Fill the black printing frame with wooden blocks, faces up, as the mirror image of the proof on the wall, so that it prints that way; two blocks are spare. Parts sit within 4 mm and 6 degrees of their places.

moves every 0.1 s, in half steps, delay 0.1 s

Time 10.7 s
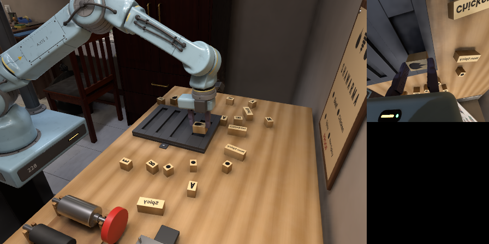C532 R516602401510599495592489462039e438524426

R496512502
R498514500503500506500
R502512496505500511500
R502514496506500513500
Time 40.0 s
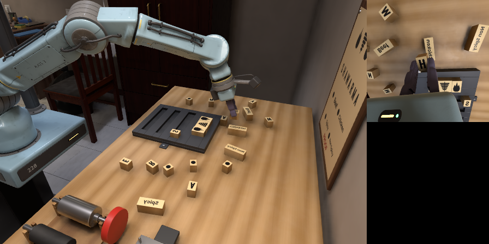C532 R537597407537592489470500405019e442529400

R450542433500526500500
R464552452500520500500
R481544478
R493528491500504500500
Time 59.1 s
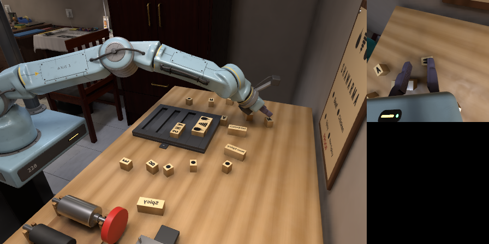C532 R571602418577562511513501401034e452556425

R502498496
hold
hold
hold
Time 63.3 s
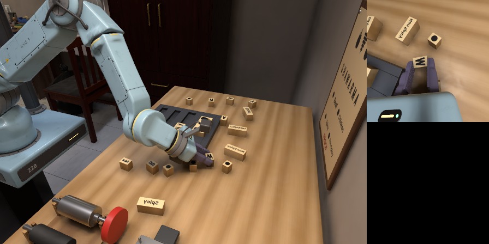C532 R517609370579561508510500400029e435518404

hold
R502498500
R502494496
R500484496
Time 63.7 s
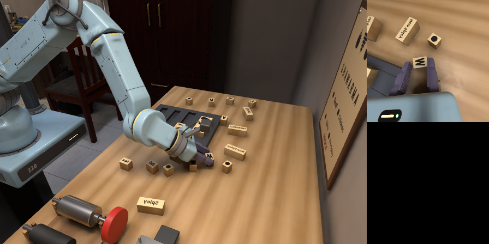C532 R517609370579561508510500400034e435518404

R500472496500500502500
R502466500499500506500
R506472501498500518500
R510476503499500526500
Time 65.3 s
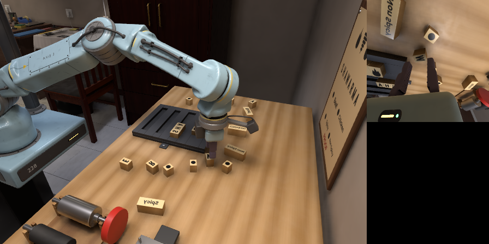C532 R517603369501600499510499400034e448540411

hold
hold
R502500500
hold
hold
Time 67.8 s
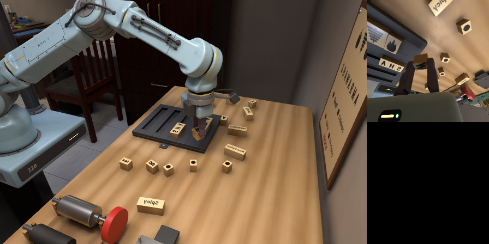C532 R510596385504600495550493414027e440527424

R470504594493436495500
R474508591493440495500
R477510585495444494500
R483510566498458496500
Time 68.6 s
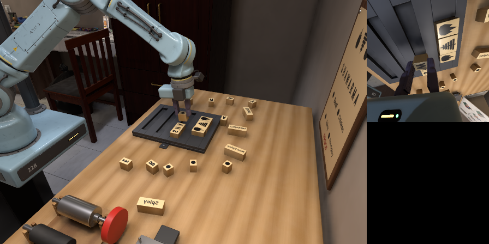C532 R502598413513599494591485462027e426513441

hold
hold
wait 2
R500508500502500498500
R500514502
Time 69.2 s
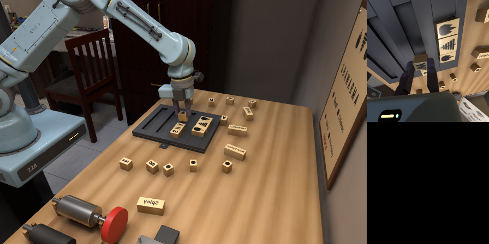C532 R502598413514599494591485462027e426513441

R500518500502500500500
R500518502
R498516500
R496512502
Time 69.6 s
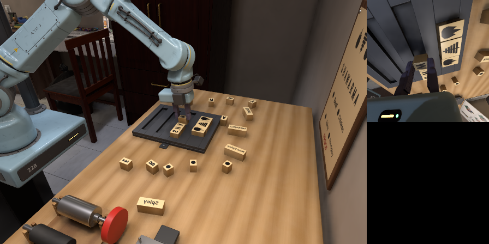C532 R502602413514599496591485462027e427514440

R494512503
R496512502
R498512498505500508500
R501512494508500517500
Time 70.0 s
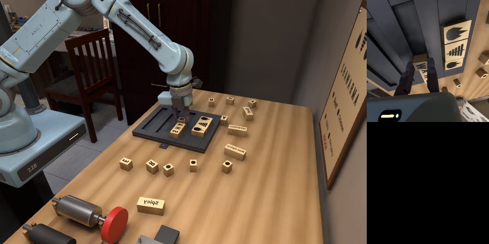C532 R501605414514599496591485462027e427514441

R501514494508500519500
R502510498506500513500
R500504498503500508500
hold
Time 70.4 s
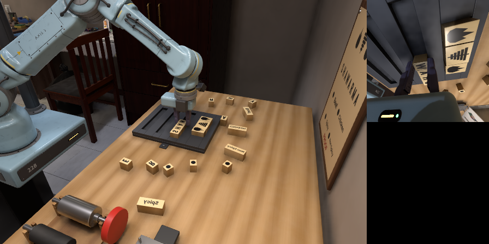C532 R501607413502600501592499462027e432518437

hold
hold
R500502500500500500510
R500502500500500500507
R500502500
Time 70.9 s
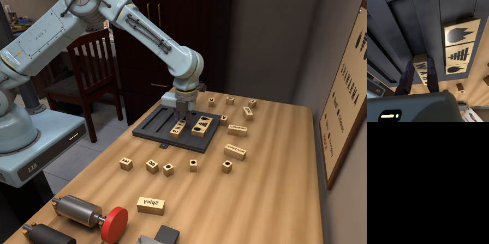C532 R501607413501600501592499461029e432519436

hold
R502498500
R504492500
R506482499500498500500
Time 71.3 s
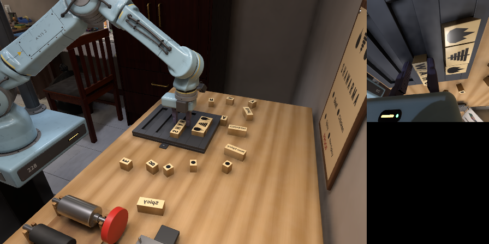C532 R502607413501600501592499461034e432519436

R506470499500494500500
R511470505498478500500
R523482511496456500500
R542494517492430501500
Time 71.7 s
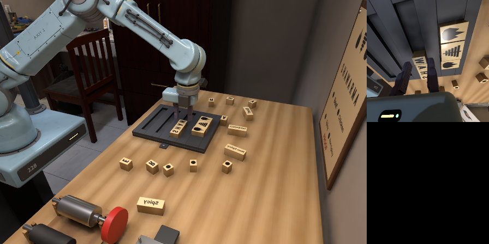C532 R503602413501600501595499469034e432518435

R559498520490408501500
R573500526490394499500
R582504529490392497500
R584508533491394495500
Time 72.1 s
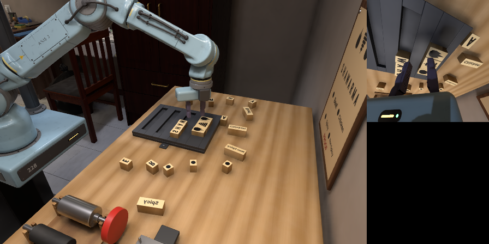C532 R515601418502600495595500531034e437524431

R583512537493400493500
R570512534495418492500
R549510527495444494500
R528504517498468496500
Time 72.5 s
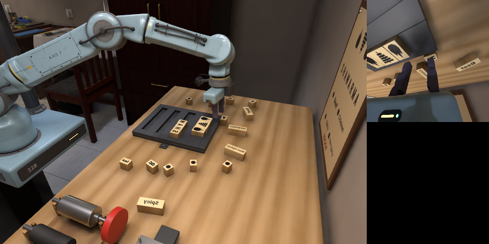C532 R532603425510599494551500586034e446539427

hold
R502500502502498498500
R500500500
hold
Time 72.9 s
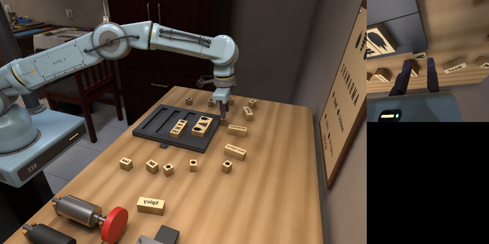C532 R535603427513599494537500593034e448543426

hold
hold
R500510502
R500522502
R500528500
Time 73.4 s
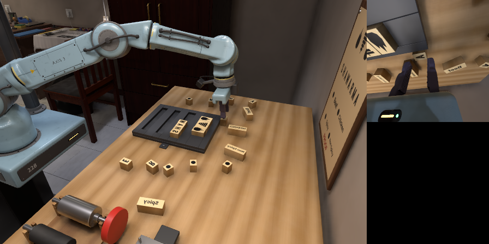C532 R535604427513599495538500593034e448543426

R500524500
R500516500
R500508500500500500485
R500502500
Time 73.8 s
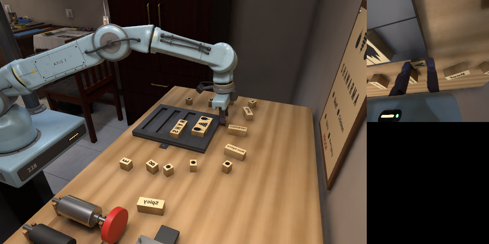C532 R535609427513599495538500593034e448544427

hold
hold
R500498500
R500482500
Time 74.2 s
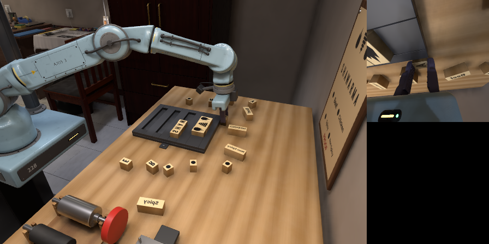C532 R535609427513599495538500593027e448545427

R498462500500498500500
R490444497500488500500
R477438494498474500500
R459456491496454500500
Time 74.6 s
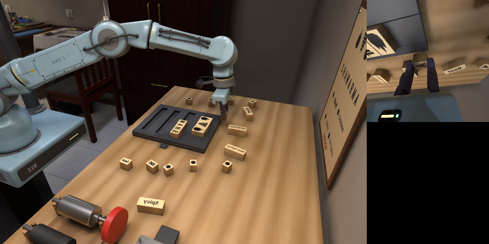C532 R535602427514599495534500594027e447541426

R446482488494440503500
R436496483492426501500
R430498482492414499500e447418476
R422500483492408497500e446422468
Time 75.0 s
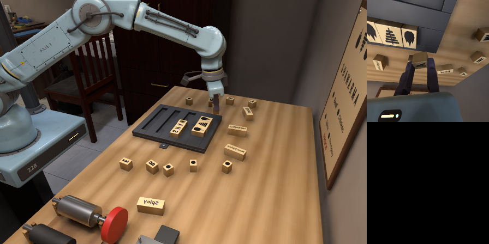C532 R524596424515599497492504600027e438523423

R420504487492404497500
R422508489491406495500
R429512492493414495500
R443510494496432496500
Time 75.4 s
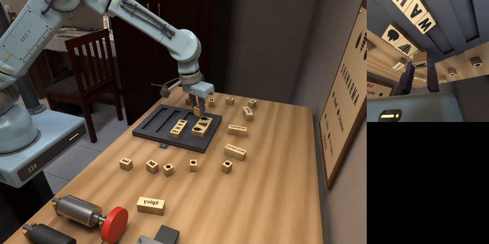C532 R509597421518598501436510576027e426508415

R461508496498454498500
R480506500500474498500
R492502501
hold
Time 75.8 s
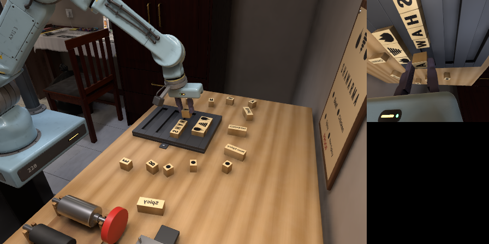C532 R499599420519598506409515540027e421503408

R500500500
hold
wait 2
R500508498498500502500
R500516498
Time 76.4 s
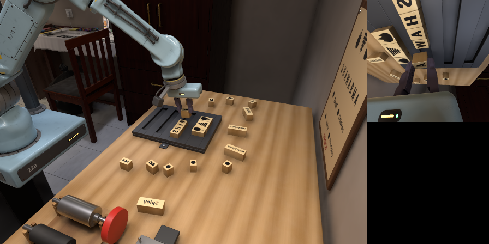C532 R498599420519598507409515538027e421503408

R500518500
R498516500
R496516502
R496516502
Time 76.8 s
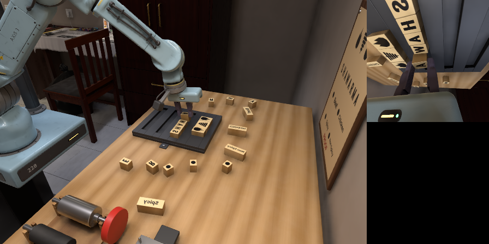C532 R498603420518598506409514538027e423504408

R496512502
R496510500500500502500
R498510498503500510500
R502508496508500517500
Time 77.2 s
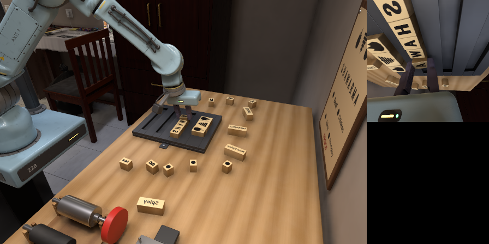C532 R497605421517598507408513538027e424505408

R502508496508500517500
R502506498508500513500
R500502500505500508500
hold
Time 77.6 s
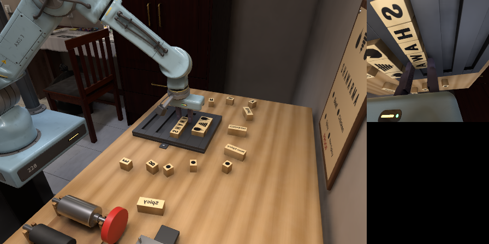C532 R497607420506599512408500538027e427509405

hold
hold
R500502500
R500502500498500502510
R500502500498500502507
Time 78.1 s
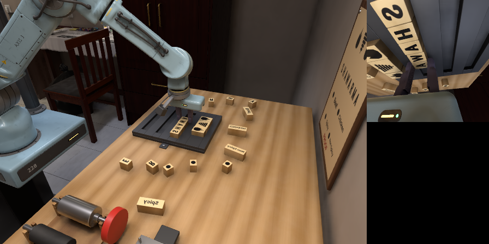C532 R497607420505599512408500539027e428509404

R500502500500500500500
hold
R500496500
R498492500
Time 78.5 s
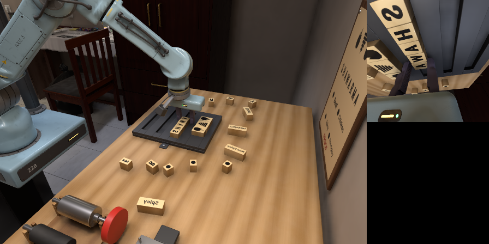C532 R497607420505599512408500539034e428509404

R496482498
R495470494500502500500
R489470477498504500500
R480478450496510502500
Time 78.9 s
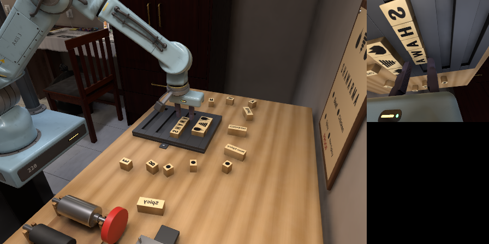C532 R496602419505599512408500539034e426507404

R469488421494514503500
R458496396492518503500
R453502383492522505500
R448506377492524505500
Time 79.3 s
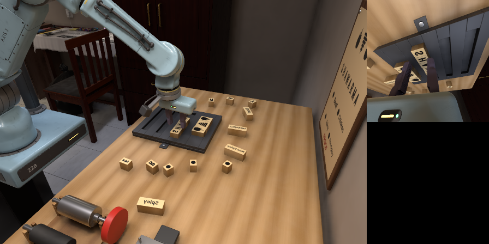C532 R489600400504600506413501550034e420503399

R449508383492522505500
R452512391492520505500
R459514408494516505500
R471512439496512504500
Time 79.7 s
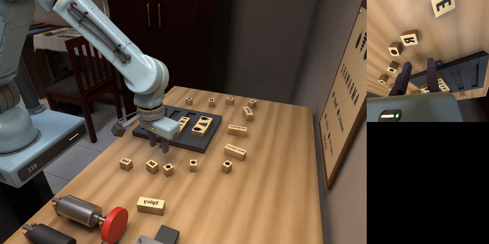C532 R478602375501600501422501563034e415500391

R484506468
R494502487
hold
hold
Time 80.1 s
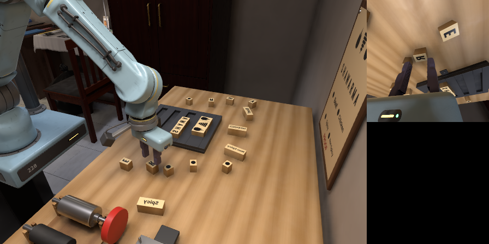C532 R475603369500600500425500566034e414501387

hold
hold
R500512500498502500500
R500522500
R500526500
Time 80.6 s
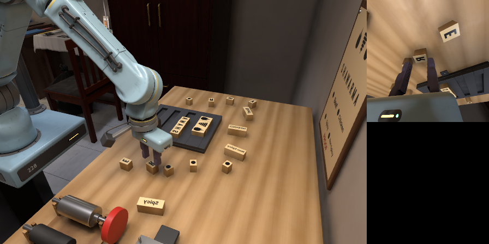C532 R475605369500600499425501566034e415501387

R500522498
R500516498
R500508500500502500485
R500502500
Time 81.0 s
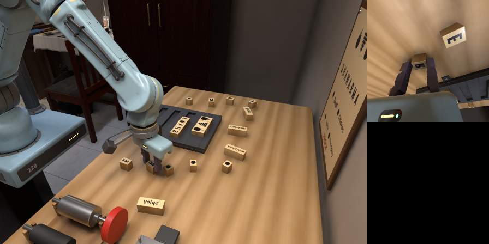C532 R475609369500600499425501567034e417503387

R500500500500500500500
hold
R500498500
R500482500
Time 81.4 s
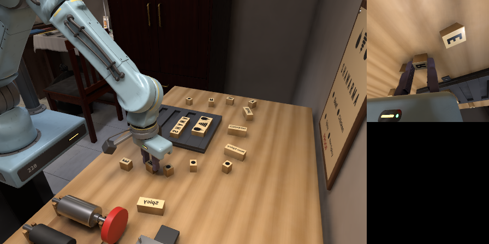C532 R475609369500600499426501567027e417503387

R502462502
R506442515500498498500
R514436533498494498500
R527454561498488496500e493484545
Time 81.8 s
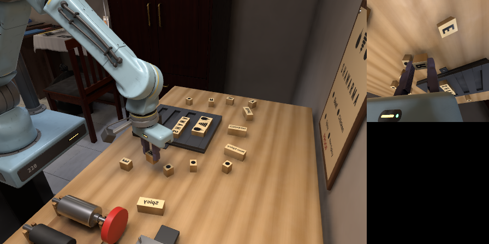C532 R476600371501600499425501566027e414500388

R540480590496484496500e510496551
R548496607495482494500e520504552
R551500613495480492500
R553504617495478492500
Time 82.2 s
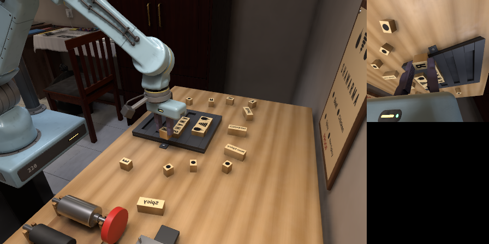C532 R484596387504600496419505558027e415498398

R553508617497480492500
R551512613497482492500
R546516606497482492500
R533514575497486494500
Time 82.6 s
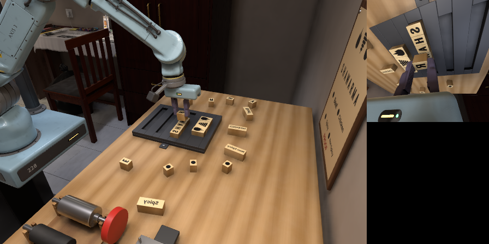C532 R496598416511599494411512543027e421502410

R521508546500492496500
R511502523
hold
hold
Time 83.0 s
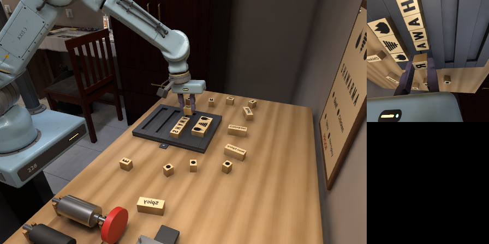C532 R500599425513599494409515538027e424505416

R500500498
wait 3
R500508500498500502500
R500514500
R500518500
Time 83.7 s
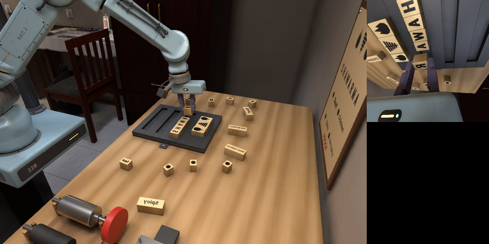C532 R500600425513599494409514538027e425506416

R498516500
R496516500
R496514502
R496512502
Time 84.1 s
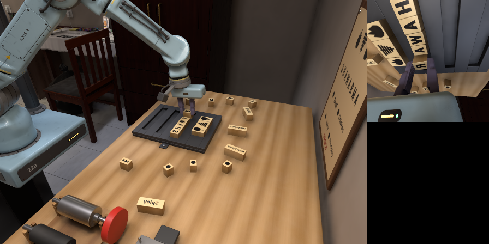C532 R500603425512599493409514538027e426507416

R496512502500500502500
R498510498503500510500
R502508496506500517500
R501508494508500517500
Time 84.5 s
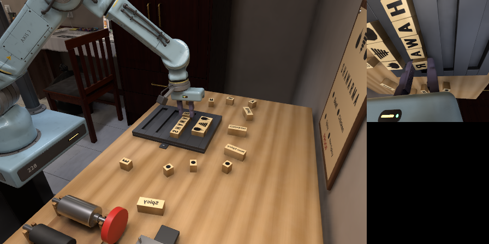C532 R499606425509599494408511538027e427509416

R502506496508500513500
R502502498505500508500
hold
R500502500500500500490
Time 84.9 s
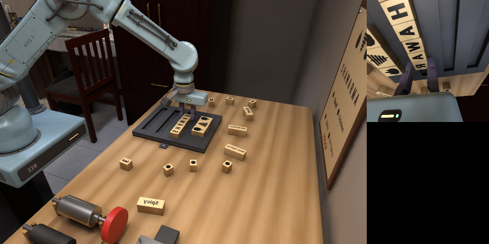C532 R499607424500600499408500539027e431512413

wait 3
R500502500500500500510
R500502500500500500507
hold
hold
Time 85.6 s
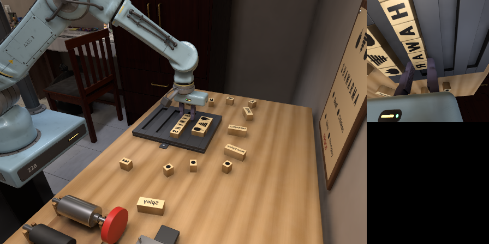C532 R499607424499600499408500539027e431512413

hold
hold
R500498500
R498492502498500500500
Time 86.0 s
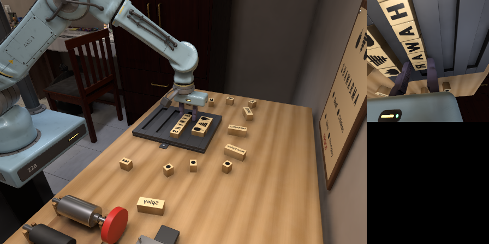C532 R499607424499600499408500539034e431512413

R498482504
R501472506500504500500
R510472519502518500500
R523480544504536498500
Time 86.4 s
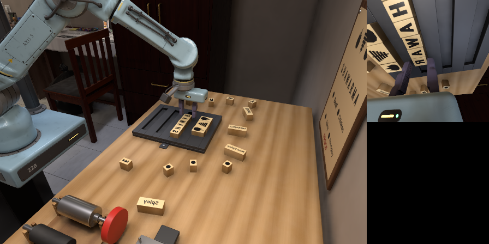C532 R499603425499600498408500540034e430511413

R540492570506558495500
R556498586507576493500
R565502593507586491500
R571504593505590491500
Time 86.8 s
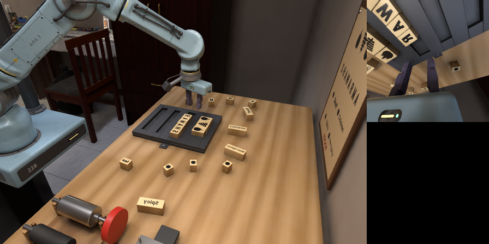C532 R505601436502600502426500567034e433515422

R570508583503588490500
R567514573501584490500
R553512556501568490500
R534510536501546494500
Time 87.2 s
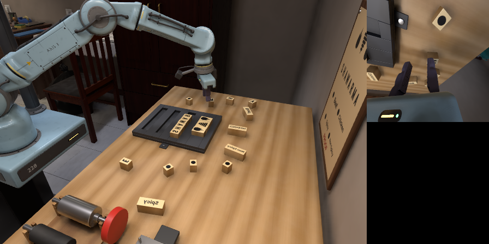C532 R522602456511599500490501600034e439530438

R518504518502526496500
R509502507500510498500
R502500500
hold
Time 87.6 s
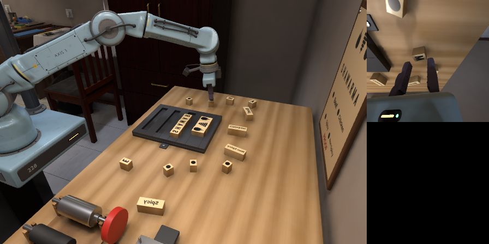C532 R526604462514599498513500599034e441538443

hold
hold
R498510500
R498520500
R500524500
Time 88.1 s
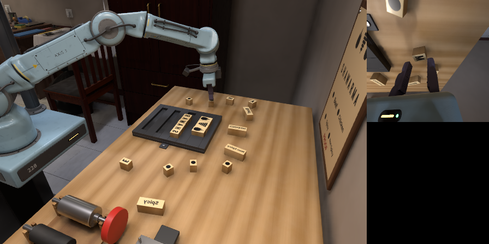C532 R526604462514599498513500599034e441538443

R500524498
R500516498
R500508500500498500485
hold
